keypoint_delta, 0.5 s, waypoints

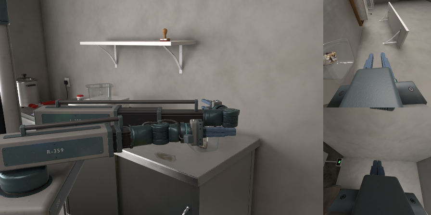R 228 314 913, 100 0 1, 0 -100 0, 0. L 191 313 1309, -29 -1 96, 0 -100 -1, 22. Camera 563, 0 24 97, 100 2 0

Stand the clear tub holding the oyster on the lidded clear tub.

R500500500500505500499495500 L543500447512500502512500502
